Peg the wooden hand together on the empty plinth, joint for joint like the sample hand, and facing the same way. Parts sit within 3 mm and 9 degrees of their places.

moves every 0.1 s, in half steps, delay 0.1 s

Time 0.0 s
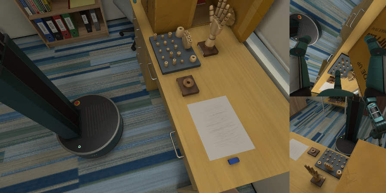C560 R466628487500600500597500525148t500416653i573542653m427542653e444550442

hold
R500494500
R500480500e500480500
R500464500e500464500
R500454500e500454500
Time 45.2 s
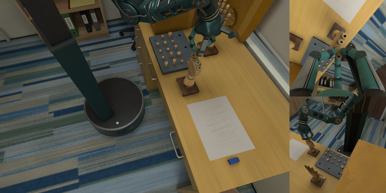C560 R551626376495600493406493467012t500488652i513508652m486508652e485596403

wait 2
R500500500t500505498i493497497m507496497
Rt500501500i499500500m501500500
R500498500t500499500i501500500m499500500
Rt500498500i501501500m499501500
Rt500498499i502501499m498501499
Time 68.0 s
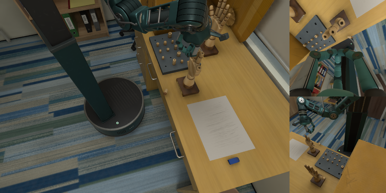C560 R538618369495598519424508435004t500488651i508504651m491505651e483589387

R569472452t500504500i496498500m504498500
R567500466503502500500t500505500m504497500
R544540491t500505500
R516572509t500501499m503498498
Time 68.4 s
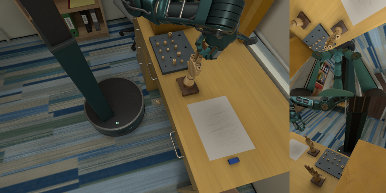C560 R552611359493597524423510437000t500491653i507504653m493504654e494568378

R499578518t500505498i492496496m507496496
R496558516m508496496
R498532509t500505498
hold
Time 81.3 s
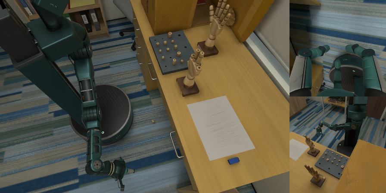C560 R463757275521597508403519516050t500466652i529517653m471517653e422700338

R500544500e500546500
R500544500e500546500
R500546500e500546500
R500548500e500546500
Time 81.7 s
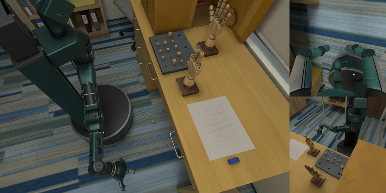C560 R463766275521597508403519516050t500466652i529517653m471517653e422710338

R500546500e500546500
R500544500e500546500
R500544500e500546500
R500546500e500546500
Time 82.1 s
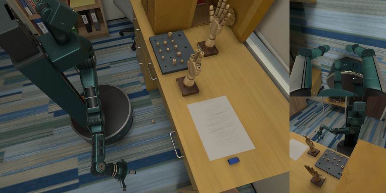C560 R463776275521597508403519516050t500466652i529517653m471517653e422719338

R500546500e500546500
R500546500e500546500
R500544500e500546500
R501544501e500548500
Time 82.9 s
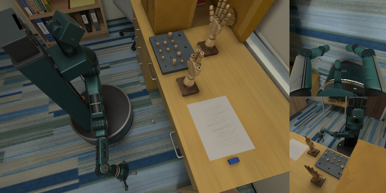C560 R463794275521597508403519516050t500466652i529517653m471517653e422739338

R500512500
hold
hold
Rt500504501i496498500m504498500
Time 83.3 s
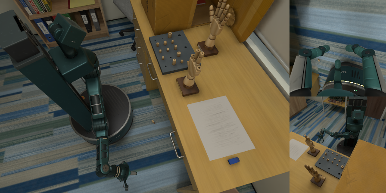C560 R463796274521597508403519516050t500466652i529517653m471517653e422742338

Rt500505501
Rt500513495i496498500m504498500
Rt500513495i496498500m504497500
Rt500513495
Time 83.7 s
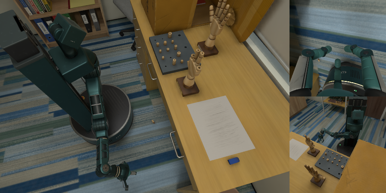C560 R463796275521597508403519516039t500475651i525514653m475515653e422742338

Rt500512494
Rt500512494
Rt500511493
Rt500510494
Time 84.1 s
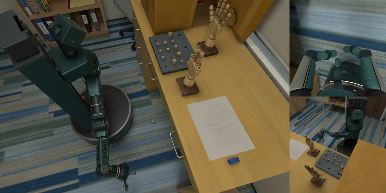C560 R463796275521597508403519516025t500491643i523513653m478513653e422742338

Rt500509494i499500500
Rt500508495
Rt500507496
R501500501t500506497
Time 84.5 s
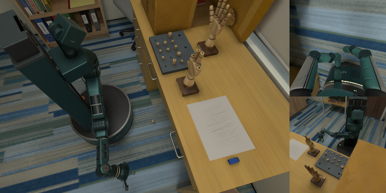C560 R463796275521597508403519516019t500502636i522513653m478513653e422742338

R509506508t500506497
R520512516t500508493
R532520524497494503500t500508493
R540526531496486507500t500507494
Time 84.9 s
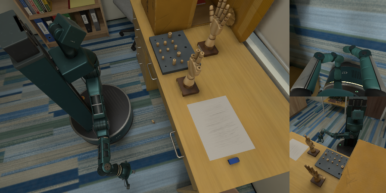C560 R466798277521597508403519516025t500510631i522513653m478513653e423744339

R550538543493476510500t500507493
R562546554491468513500t500507493
R568552565489466515500t500507493
R568552568491466513500t500507493
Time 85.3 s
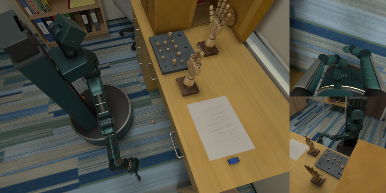C560 R477806286511599506401512497031t500519622i522513653m478513653e430748344

R564554572489468512500t500506493
R564554575489466512500t500505494
R560554577489466512500t500503496
R556552578488466510500t500501497
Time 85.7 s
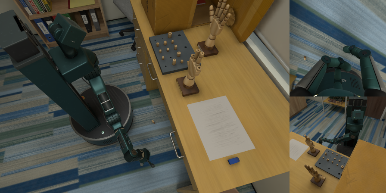C560 R490817301502600499404501472035t500527614i522513653m478513653e439754353

R550550581489466509500t500501498
R547548582489464509500t500501498
R542546582489464509500t500501498
R535546583489466509500
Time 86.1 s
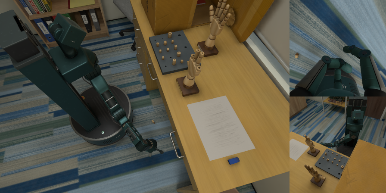C560 R500828317496599491414492450036t500528612i522513653m478513653e445759363

R530542582488466508500t500500498
R529540581488464508500t500500498
R523540581488464508500t500500498
R520538581488464508500t500501497
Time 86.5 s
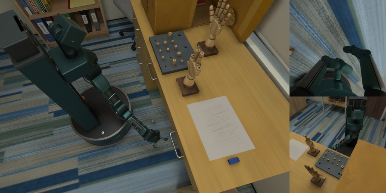C560 R506836334493598481430481431037t500528609i522513653m478513653e448765374

R515538579489464506500t500501497
R513536577489464506500
R509534576489464506500t500501500
R506532576489464506500
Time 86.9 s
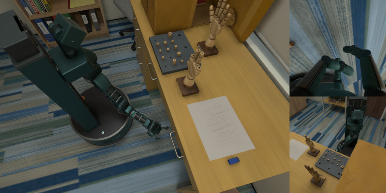C560 R509844350495595470451472417037t500529606i522513653m478513653e448769384

R502530575489464506500
R497530574489464503500
R495528571489464503500t500500499
R493528570489464503500
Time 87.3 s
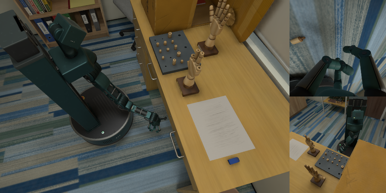C560 R509850365500592462475463411038t500530607i522513653m478513653e446772394

R493526567489464503500
R489526566489464503500
R486524563489464503500
R483522563489464503500
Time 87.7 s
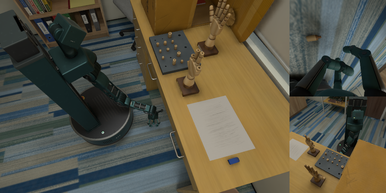C560 R508855379509589455499455411038t500530606i522513653m478513653e442776401

R483520560489464503500
R481520556490464505500
R481520550490462505500
R482518546490462502500
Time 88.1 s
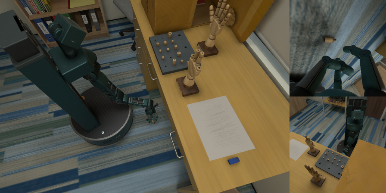C560 R504860391519586452523449417038t500530606i522513653m478513653e436778407

R482518540490466502500
R484516535492472500500
R488518525496482502500
R494516516
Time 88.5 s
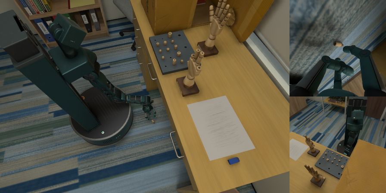C560 R501863398529583452542444429038t500530606i522513653m478513653e432779410

R497512506
hold
R500500500
hold
R500502500
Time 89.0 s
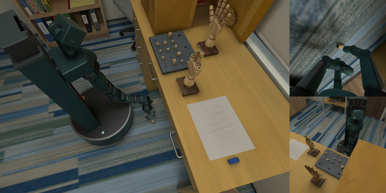C560 R501865400529583452543444429038t500530606i522513653m478513653e432779411

R506510497499502499500
R511520494
R514526491499504499500t500499500
R512526490499504499500
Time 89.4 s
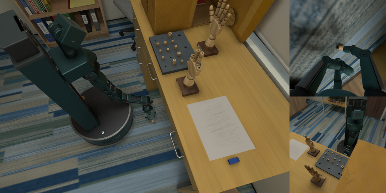C560 R502867399529582451542443429038t500530606i522513653m478513653e434779411

R511526488499502499500
R509524487
R507520487t500500501
R507516490
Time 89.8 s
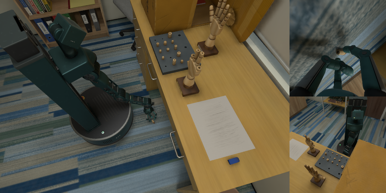C560 R504873397529582450540442429037t500529606i522513653m478513653e441776411

R503510494
R503506497t500500499
R501502499
hold
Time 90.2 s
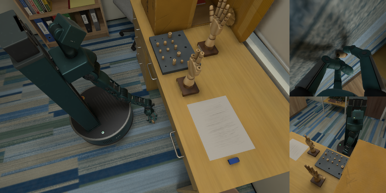C560 R505875395529582450540442429037t500529607i522513653m478513653e445774410

hold
Rt500500501
Ri499499501m501499501
hold
Rt500500498
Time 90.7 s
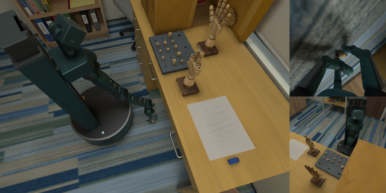C560 R505875395529582450540442429037t500529607i522513653m478513653e446774410

Rt500500499i498499500m502499500
Rt500500499
hold
Rt500500501i498499500m502499500
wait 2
Rt500500499i498499500
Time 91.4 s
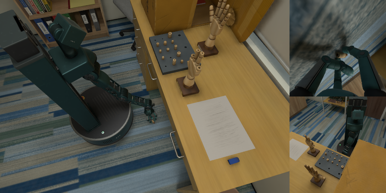C560 R505875395529582450540442429033t500529606i519511653m480512654e446774410

hold
hold
hold
Rt500500501m502499500
hold
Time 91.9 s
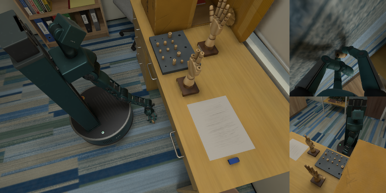C560 R505875395529582450540442429032t500529605i518511654m481511654e446774410

hold
Rt500500499
hold
Ri499499500
hold
Rt500500501
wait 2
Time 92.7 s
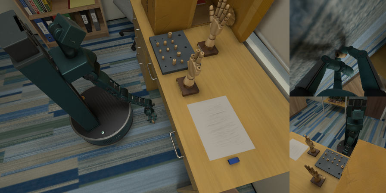C560 R505875395529582450540442429031t500529605i518510654m481511654e446774410

Rt500500499
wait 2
R500500500
hold
Rt500500501
hold
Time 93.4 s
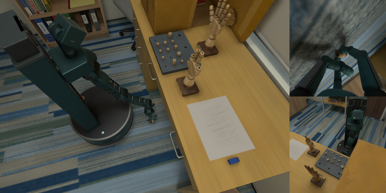C560 R505875395529582450540442429031t500529605i518510654m481511654e446774410

Rt500500499
Rt500500499
hold
Rt500500501
Rt500500502
Rt500500501m501499500
Rt500500501
Rt500500499
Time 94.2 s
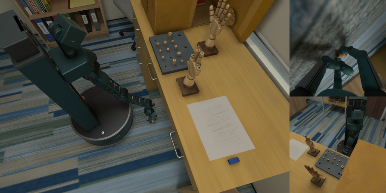C560 R505875395529582450540442429030t500529605i517510654m482511654e446774410

hold
hold
Rt500500501
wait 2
Ri498499500m502499500
Rt500500499
hold
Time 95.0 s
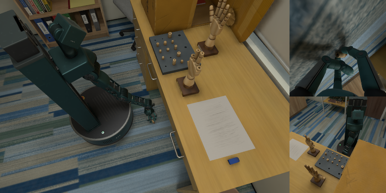C560 R505875395529582450540442429030t500529606i517510654m482511654e446774410

hold
hold
Rt500500501
hold
hold
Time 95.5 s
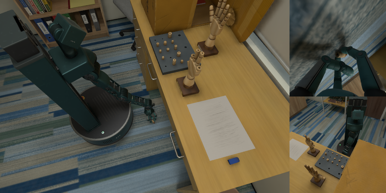C560 R505875395529582450540442429030t500529606i517510654m482510655e446774410

hold
R499500499
hold
hold
R500500500
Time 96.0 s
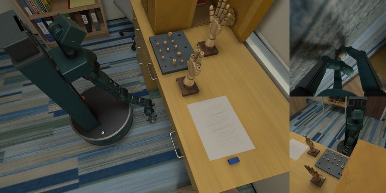C560 R505875395529582450540442429029t500529606i516509654m483510654e445775410

hold
Ri499499500
Rt500500499i498499499m503498499
hold
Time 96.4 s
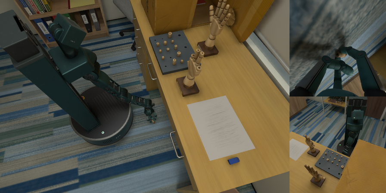C560 R505875395529582450540442429029t500529606i516509654m483510654e445775410

Ri497499499
Ri498499500
Rt500500501
hold
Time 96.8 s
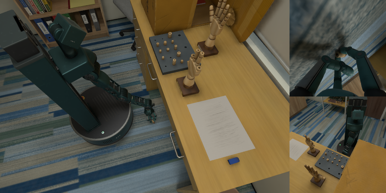C560 R505875395529582450540442429028t500529605i515509654m483510654e445775410

Ri499500500
Rt500500499
Rt500500499
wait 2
Rt500500501
hold
R500500500
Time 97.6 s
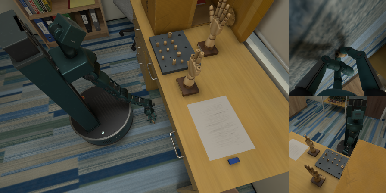C560 R505875395529582450540442429027t500529606i515509654m483510654e445775410

R500496500t500500499
R500490500
R500482500
R500476500
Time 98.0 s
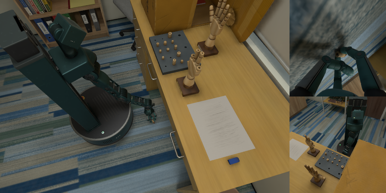C560 R505874395529582450540442429028t500529605i515509654m484509654e444775410

R500470500t500500501
R500470500
R500480500m501499499
hold
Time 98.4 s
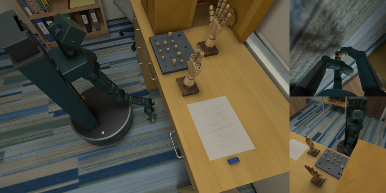C560 R505868395529582450540442429028t500529606i515509654m484509654e438777410

hold
R500500500
R500498497500502500500
R505494486506512500500
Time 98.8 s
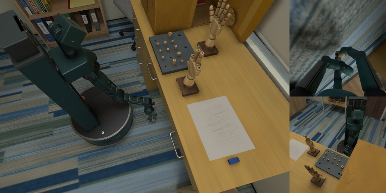C560 R505867395529582450540442429028t500530606i515509654m483510654e438778410

R510490474511524500500
R513486465514532499500
R511484464515534498500
R514480461515534498500
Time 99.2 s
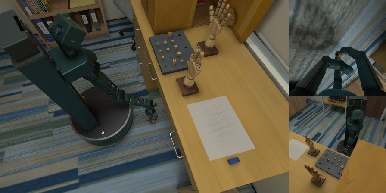C560 R506865391522585452530447420028t500529606i515509654m483510654e440777407

R514480461515534498500
R514478461518534498500
R514478461518534498500
R514474458517534496500
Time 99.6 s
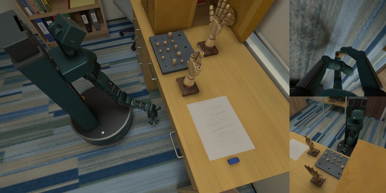C560 R509862383512590458508457410028t500530606i515509654m483510654e444775403

R512474460517534496500
R512470460518532495500
R514468458521532495500
R514468456521532495500
